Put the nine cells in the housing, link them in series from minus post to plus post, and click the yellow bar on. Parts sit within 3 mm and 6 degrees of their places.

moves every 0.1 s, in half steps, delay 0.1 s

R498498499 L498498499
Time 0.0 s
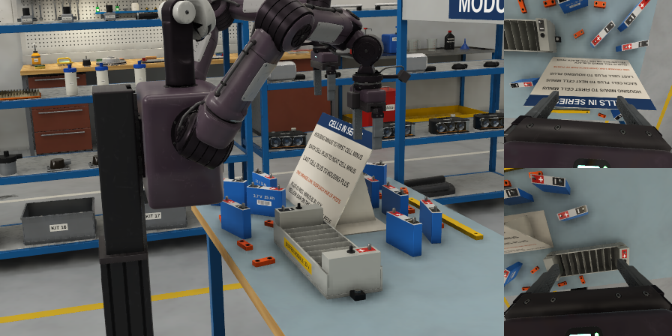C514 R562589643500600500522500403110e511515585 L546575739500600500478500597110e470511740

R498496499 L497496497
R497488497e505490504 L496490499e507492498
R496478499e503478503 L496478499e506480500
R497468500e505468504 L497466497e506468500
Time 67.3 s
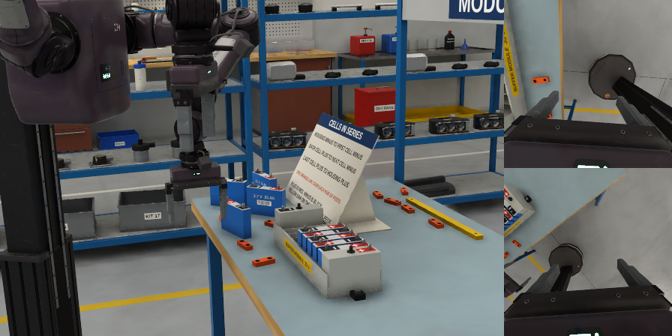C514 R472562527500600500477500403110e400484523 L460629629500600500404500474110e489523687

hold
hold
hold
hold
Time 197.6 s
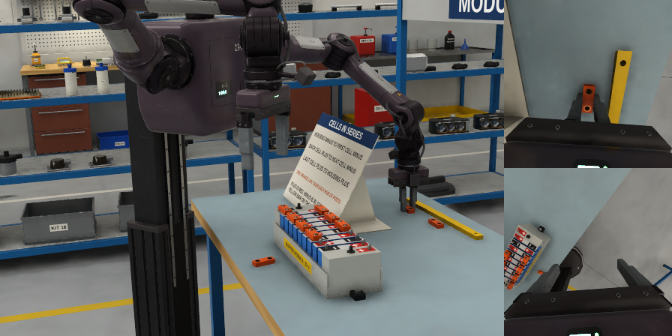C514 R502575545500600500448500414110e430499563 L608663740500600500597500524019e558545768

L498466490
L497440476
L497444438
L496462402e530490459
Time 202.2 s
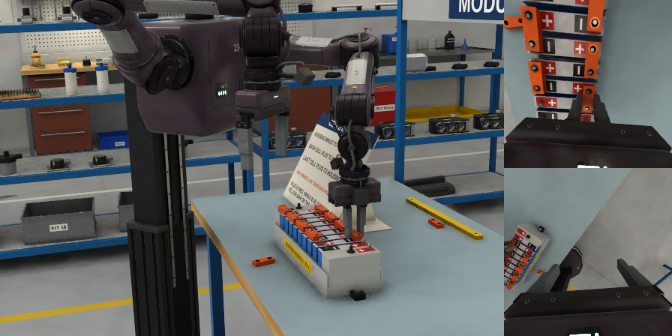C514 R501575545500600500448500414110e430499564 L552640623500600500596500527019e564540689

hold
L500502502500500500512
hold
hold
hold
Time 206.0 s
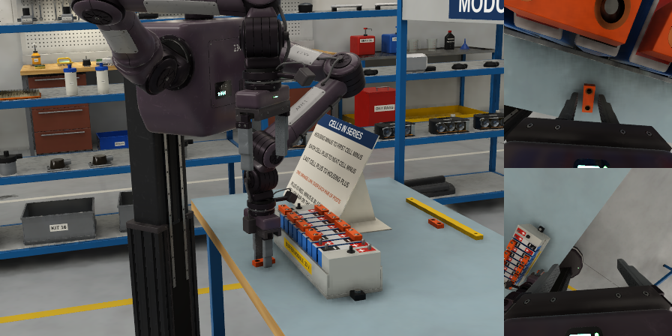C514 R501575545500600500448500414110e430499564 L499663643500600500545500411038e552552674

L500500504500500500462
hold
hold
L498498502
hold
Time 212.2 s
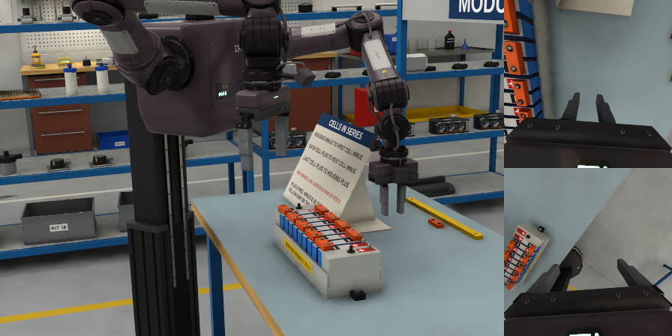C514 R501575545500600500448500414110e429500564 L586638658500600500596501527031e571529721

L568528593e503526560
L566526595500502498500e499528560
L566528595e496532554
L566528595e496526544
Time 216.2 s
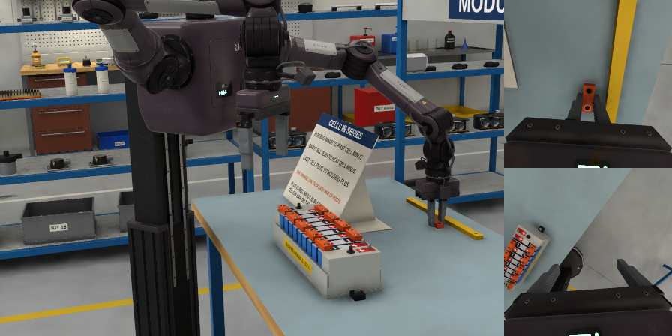C514 R502575545500600500448500414110e429499564 L620660704500600500597500524019e570547740

L461436446
L440456415e507478478
L431466399500498500500e510482461
L429470397
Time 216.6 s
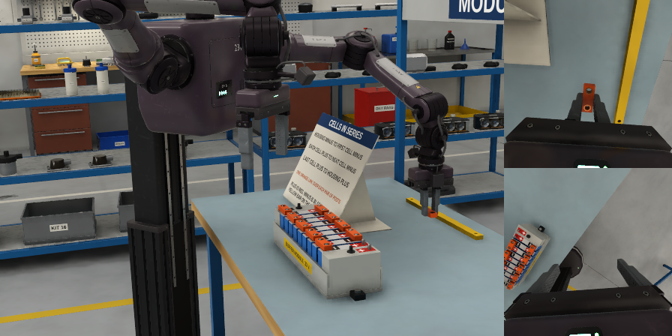C514 R501575545500600500448500414110e430499564 L607648685501600500597499525019e570541739

L429470395
L429470397
L429470399500498502500
L429472399e502496422
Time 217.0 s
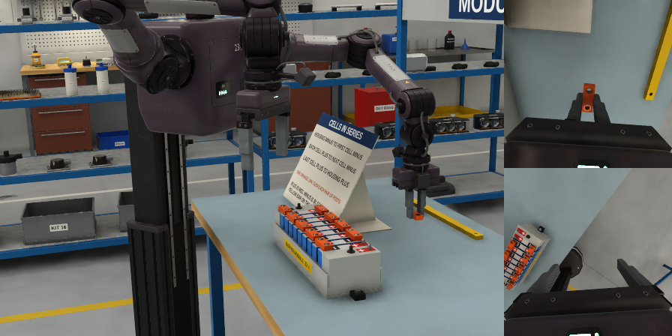C514 R501575545500600500448500414110e430499563 L594643664500600500597500526019e572541727

L429472399e500494414
L431470399e494496412
L431470397e486500411
L431472399500498500500e478488403
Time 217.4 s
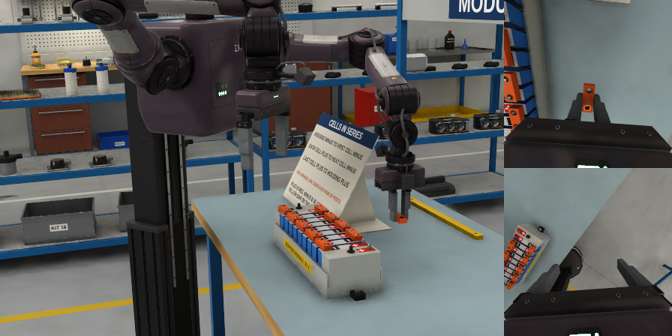C514 R501575545500600500448500414110e430499564 L577636638500600500597500526019e571539709

L431476399e471482395
L431480399e463494398
L431488403498500500500e456502404
Re510496500 L438496413e446496406
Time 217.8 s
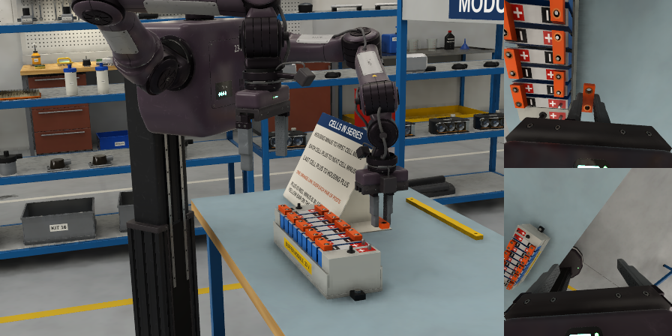C514 R501575544500600500448500414110e429499564 L564633618500600501596500527019e563537687

L453504434e453498426
L470508457e464506450
L485508481498498500500e481510473
L496504498
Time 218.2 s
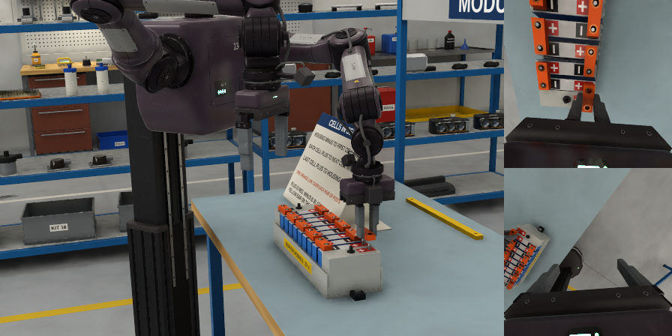C514 R501575545500600500448500414110e430499563 L556635607500600500596500528019e555537676

hold
hold
hold
hold
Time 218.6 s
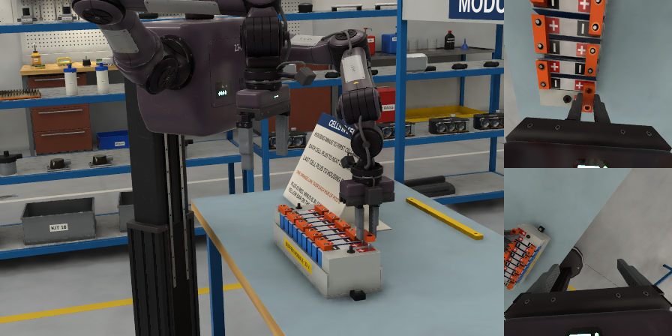C514 R501575545500600500448500414110e430499564 L556635607500600500596500528019e555537676

hold
hold
L500500506
hold
hold
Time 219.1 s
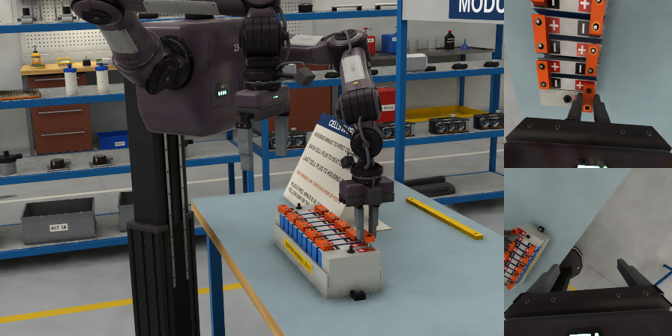C514 R501575545500600500448500414110e430499564 L556635607500600500596500528019e555538676

hold
L500502502
L502506500
L500510500
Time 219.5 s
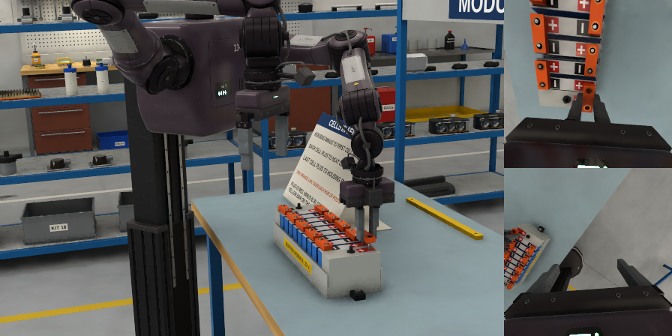C514 R501575545500600500448500414110e430499564 L557636606500600500596500528019e555538676

L500514502
L500516502
L498516504
L498510504
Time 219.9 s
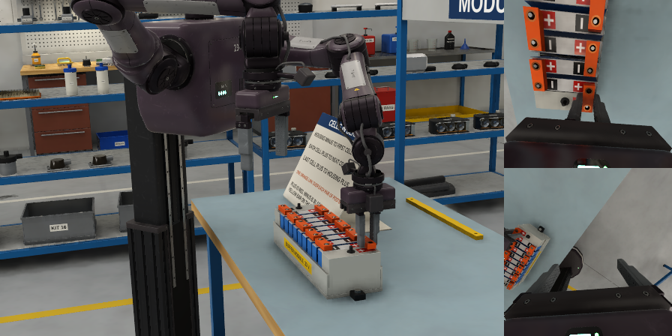C514 R501575545500600500448500414110e430499564 L557639606500600500596500528019e554540675

hold
L498502502500500500500
hold
hold
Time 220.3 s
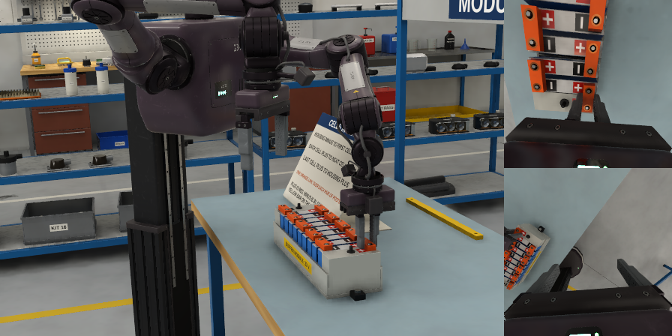C514 R501575545500600500448500414110e430499564 L557640606500600500596500528019e554541675

L498502504500500500512
hold
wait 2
L496496502
L496476502
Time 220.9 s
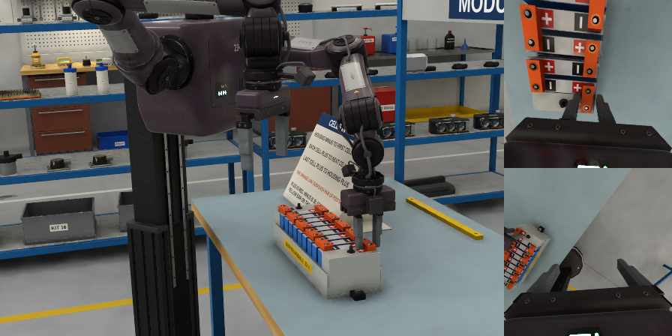C514 R501575545500600500448500414110e430499564 L557640606500600500596500528031e554541675

L498452504
L502448510
L507456520500500500509
L528474549
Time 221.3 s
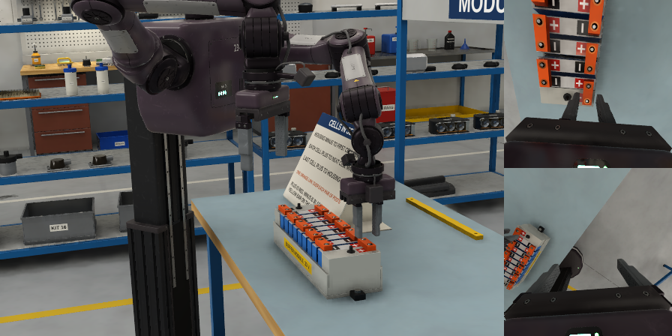C514 R501575545500600500448500414110e430499564 L557631607500600500596500527031e556535678

L548492578e541484562
L559508597e544490576
L561516603e540496582
L561520603
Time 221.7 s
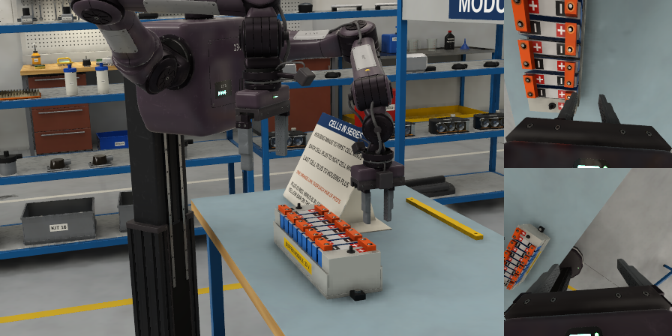C514 R501575545500600500448500414110e430499564 L568630624500600500596500528040e566532696

L561520601
L559520601
L561522603e513500573
L561522603
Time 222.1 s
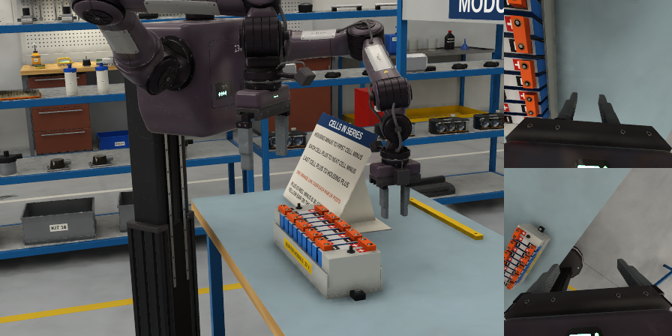C514 R501575545500600500448500414110e429500564 L582635646500600500596500528040e571533715

L563520603
L563520603
L561520603
L561520601e496500552
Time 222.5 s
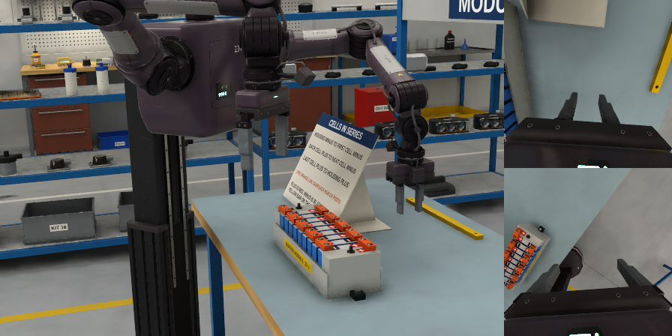C514 R501575545500600500448500414110e429500564 L596640669500600500596500527040e572534731

L561520601500498500500
L561520599e494516544
L561522601e494526540
L563520599
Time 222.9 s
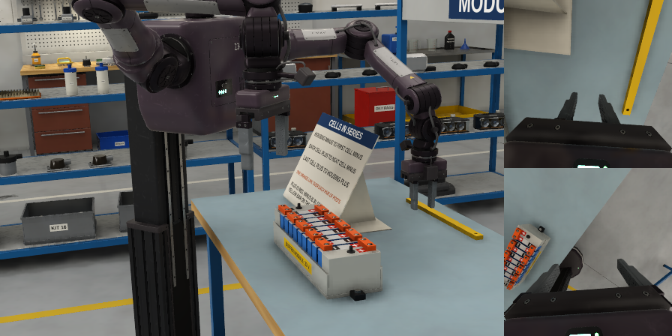C514 R501575545500600500448500414110e430499564 L610645691500600500596500528040e570537742

L561518599e493526522
L554518594
L548516582
L539512562500500498500
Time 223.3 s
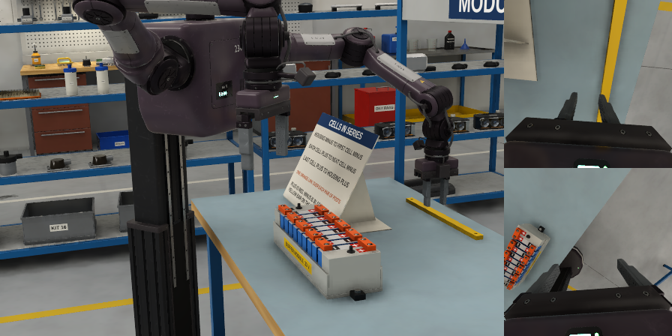C514 R502574545500600500448500414110e430500564 L624650714500600500596500528040e569541746

L524508545
L513502523
Le504514492
hold
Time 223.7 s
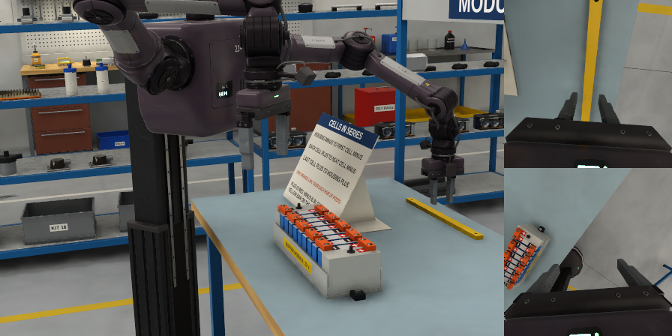C514 R502575545500600500448500414110e430499564 L628651720500600500596500528040e568543746

L496498502
hold
hold
hold
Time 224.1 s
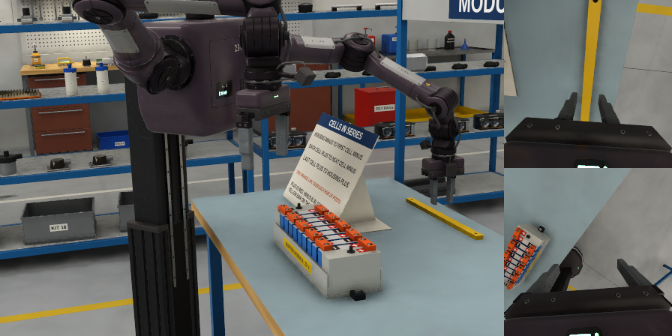C514 R502575545500600500448500414110e430499564 L628651720500600500596500528040e568544747

hold
L496498498
L496498496
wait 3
L496520502
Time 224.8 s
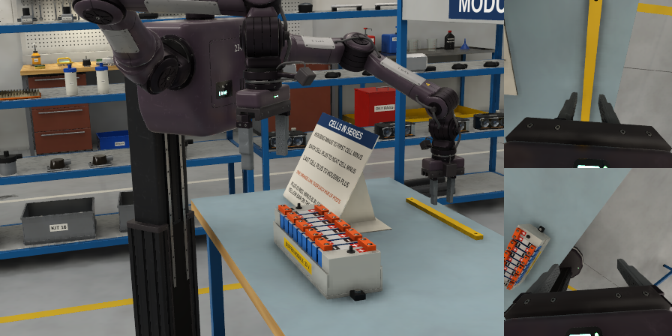C514 R502575545500600500448500414110e430499564 L628651720500600500596500528040e568544746

L494542502
L496548500
L498540498
L496524500
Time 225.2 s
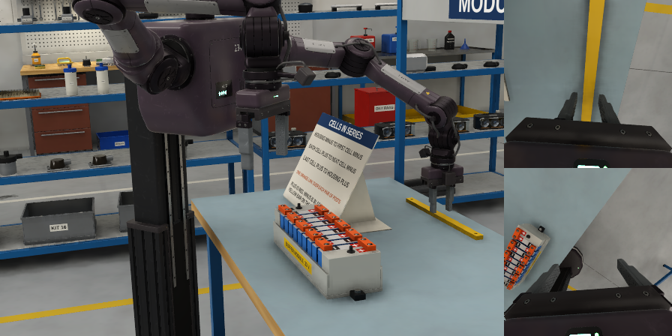C514 R502575545500600500448500414110e430499564 L628661720500600500596500528040e569549743

L496510502
hold
hold
L498498500500500500460
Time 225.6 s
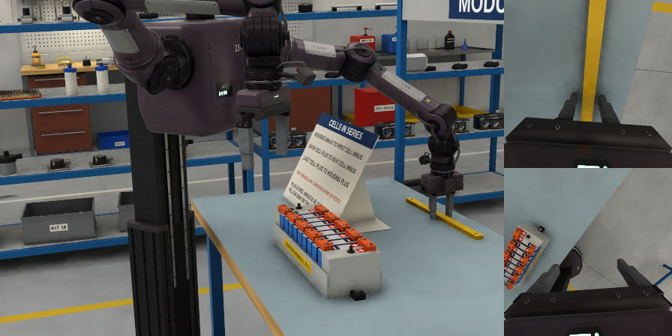C514 R501575545500600500448500414110e430499564 L628662720500600500596500528040e569550742

L498498500
hold
hold
hold
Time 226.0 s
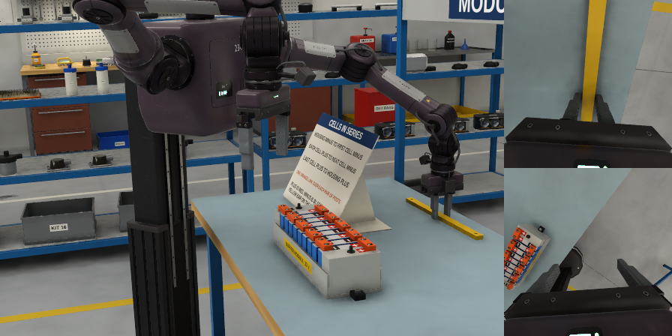C514 R502575545500600500448500414110e430499564 L628663720500600500596500528021e569550742

hold
hold
hold
L496464498
L494426494
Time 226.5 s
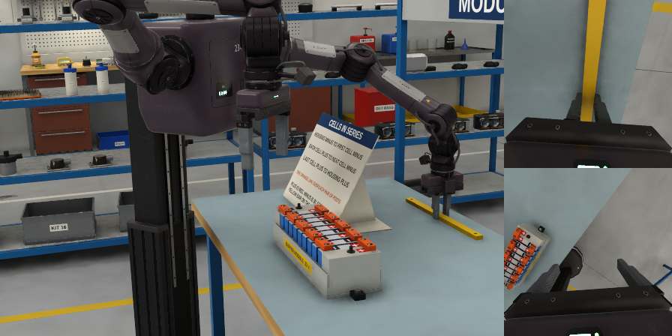C514 R502575545500600500448500414110e430499564 L628657719500600500596500528021e569549743

L487400483
L476392465
L465404438e500452504
L456426416
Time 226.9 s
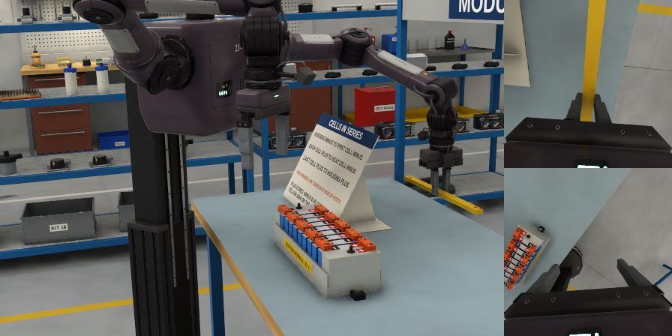C514 R501574545500600500448500414110e430499564 L623639712501600500596499528021e567538750

L449454400
L445476392
L441490391
L441496391e515500435
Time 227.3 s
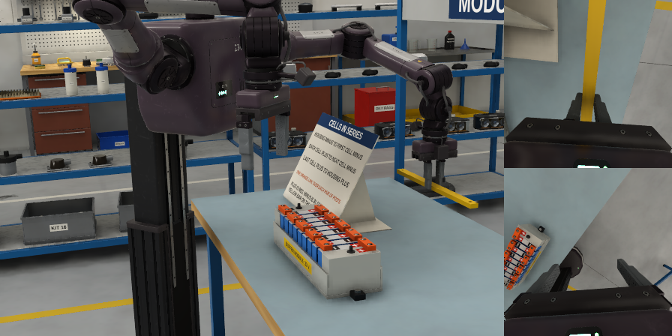C514 R502575545500600500448500414110e430499564 L612632688500600500596500528021e570536743

L441498393e515502431
L441496393e510504421
L441498393e508504418
L439500395
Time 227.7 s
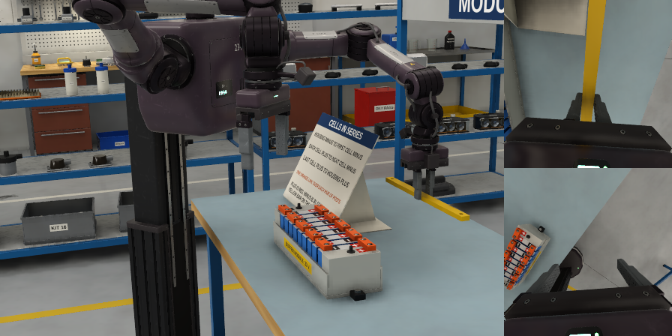C514 R501575545500600500448500414110e430499564 L598632661500600501596500528021e572536727

L440498409
L442496425e497500436
L452498450e496488450
L460498466e494490460
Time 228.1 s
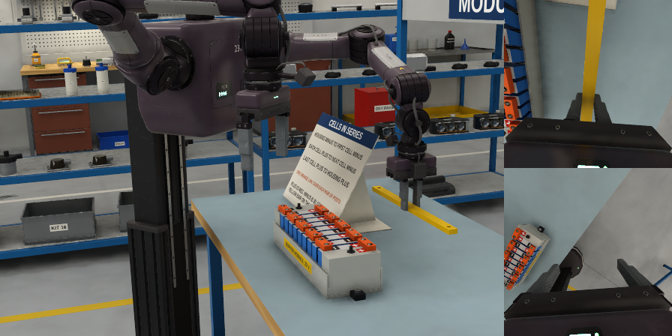C514 R501575544500600500448500414110e429499564 L587632646500600500596500528021e571536714

L459496470
L445498471
L417498474
L391498483e495494476
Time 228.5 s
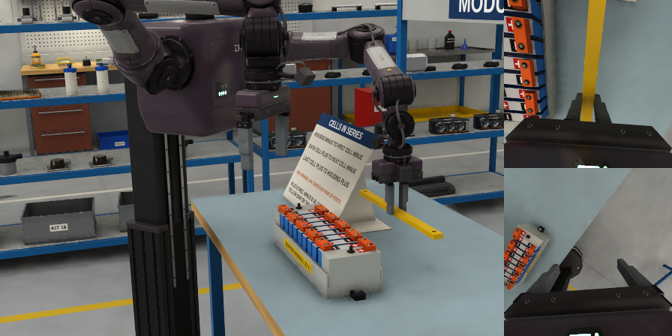C514 R502575545500600500448500414110e429499564 L571632639500600500596500528021e570536709

L380498495e495486478
L378498508e495494480
L380500513e495502478
L392498513500502502500
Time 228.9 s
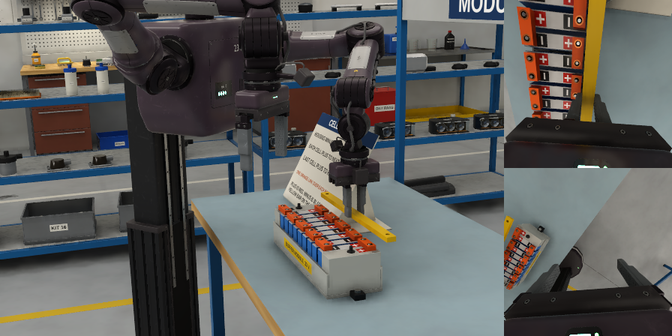C514 R501575545500600500448500414110e429499564 L548632639501600500596499528021e569534704

L418504510
L446508508
L472504503
L490502502
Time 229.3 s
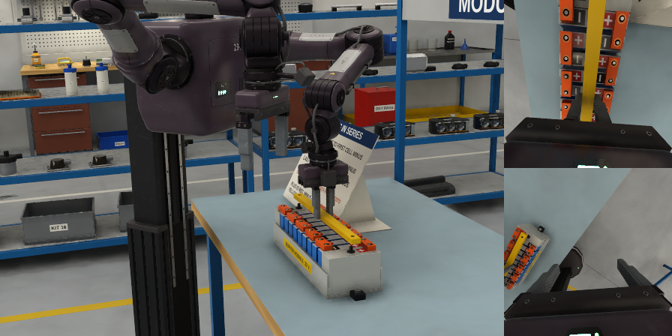C514 R501575545500600500448500414110e430499563 L535633641500600500596500528021e568537700

hold
hold
hold
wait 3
L500498506
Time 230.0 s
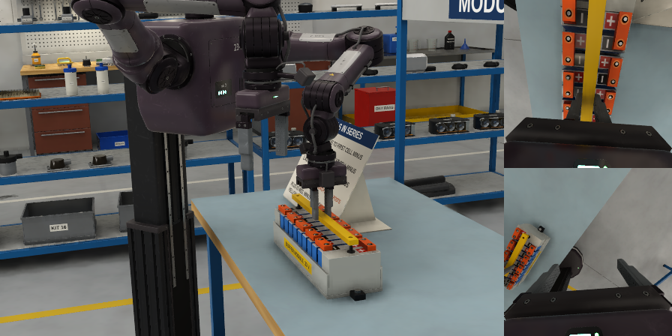C514 R501575545500600500448500414110e430499563 L535634641500600500596500528021e568537700

hold
L500500504
hold
hold
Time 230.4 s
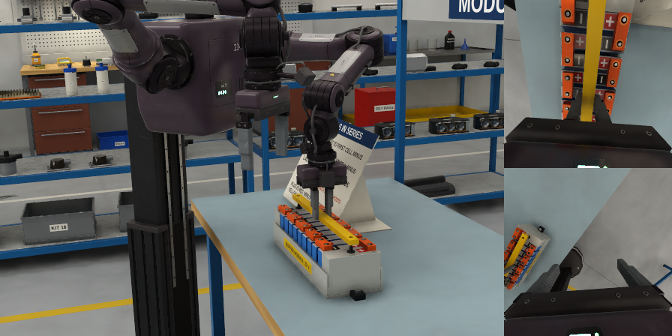C514 R501575545500600500448500414110e430499563 L535634641500600500596500528021e568537700

L500504502
L502510502
L502514502
L500516504
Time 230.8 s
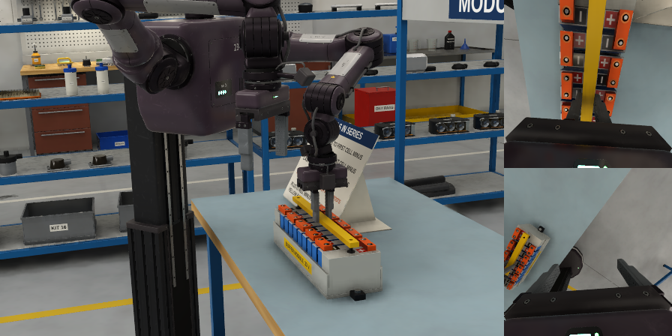C514 R501575545500600500448500414110e430499563 L535636641500600500596500527021e568538700

L498516504
L500516502
L500508502
hold
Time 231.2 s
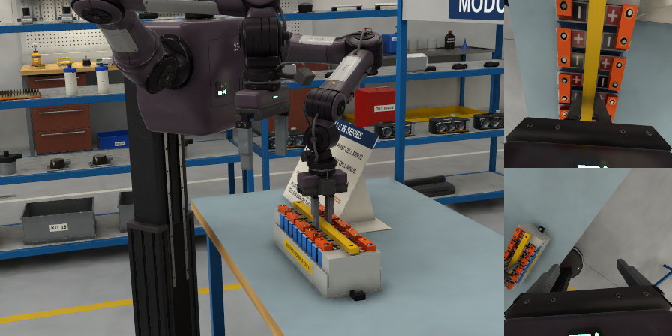C514 R501575545500600500448500414110e430499563 L535638641500600500596500527021e568540700

hold
L500514504
L500522504
L500524504
hold
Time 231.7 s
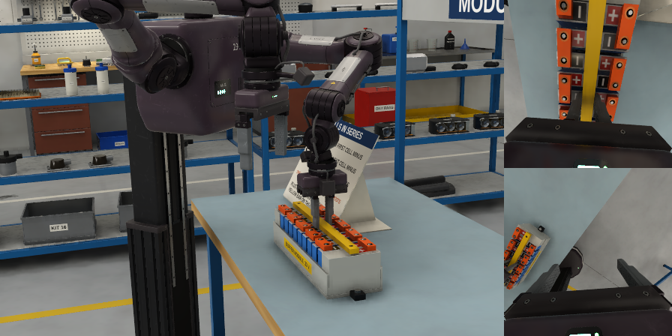C514 R501574545500600500448500414110e430499563 L535639641500600500596500527021e568540699

L500514504
L500504504
L500496504
L500490504
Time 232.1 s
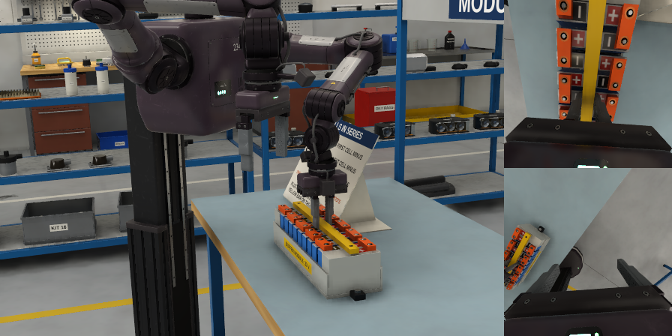C514 R502575544500600500448500414110e430499564 L535639641500600500596500527021e568540700

L500488502
hold
hold
hold
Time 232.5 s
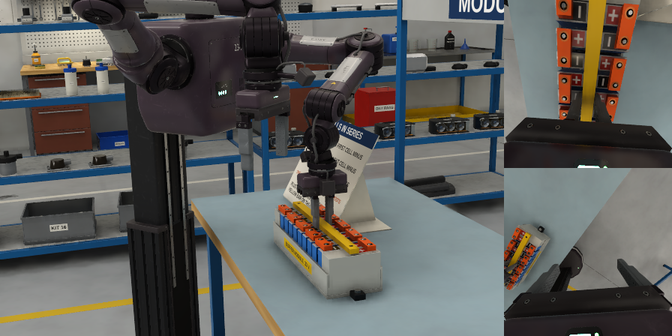C514 R501575545500600500448500414110e430499564 L535639641500600500596500527021e568540700

L500488502500500500514
hold
hold
L500490504
L498498506
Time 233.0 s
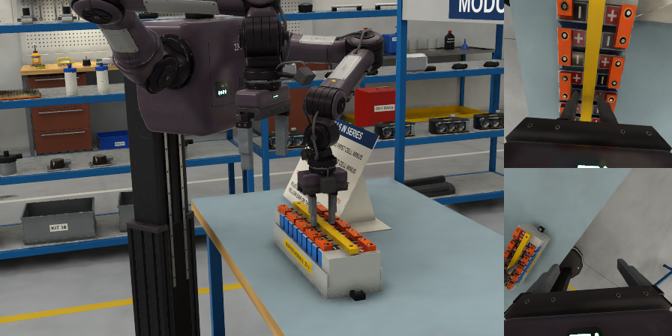C514 R501575545500600500448500414110e430499564 L536637641500600500596500527035e568539700

L500484504e500486498
L496466504500502500500
L474462505500510500500e496472490
L448462504500518500540e489458474
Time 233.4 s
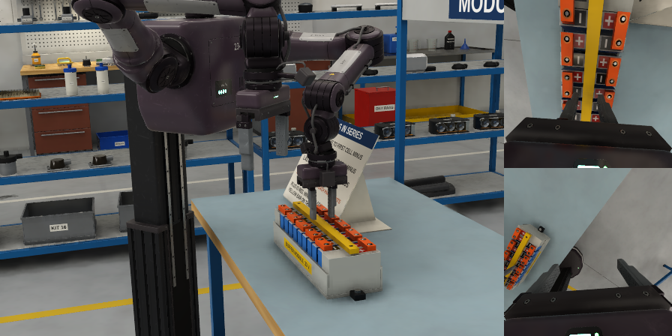C514 R501575545500600500448500414110e430499563 L534631641500600500597500524035e568535700

L424452505500526500540e478438459
L412442506500534500540e470432453
L406440506500536500540e468448453
L406442506500534500540e462448454
